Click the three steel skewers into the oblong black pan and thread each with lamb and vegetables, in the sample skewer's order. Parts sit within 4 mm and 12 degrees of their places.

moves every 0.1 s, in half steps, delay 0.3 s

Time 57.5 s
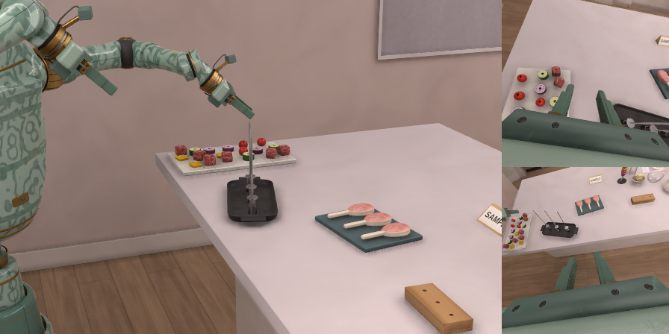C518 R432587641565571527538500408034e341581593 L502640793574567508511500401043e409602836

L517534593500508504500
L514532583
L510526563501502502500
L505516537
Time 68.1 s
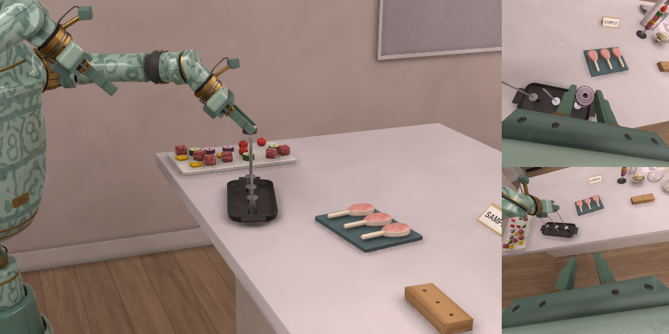C518 R432587641565571527538500408034e341581593 L503628707571571501502500400034e442601774

L500582500
L498600501
L498606501
L500604500
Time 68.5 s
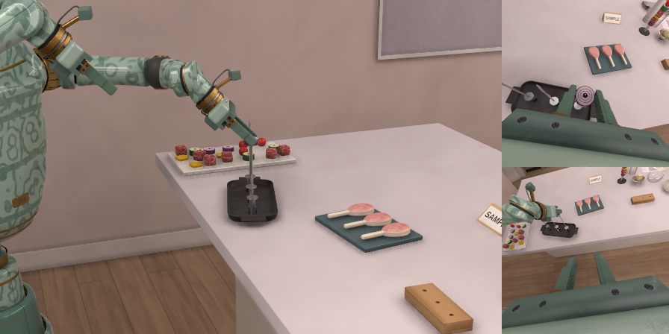C518 R432587641565571527538500408034e341581593 L504637707571570501502500400034e442605774

L500588500
L498568501
L498536501
L498512501
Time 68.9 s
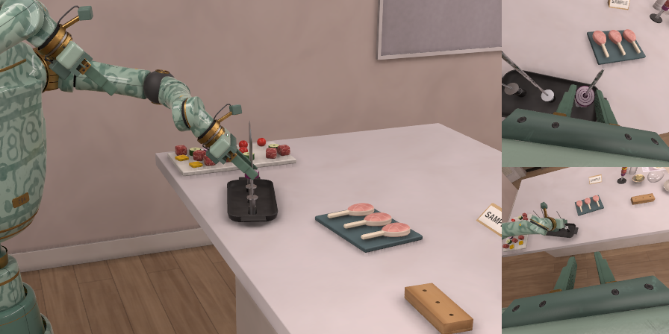C518 R432587641565571527538500408034e341582593 L504659707571571501502500400034e440616774

hold
hold
hold
hold
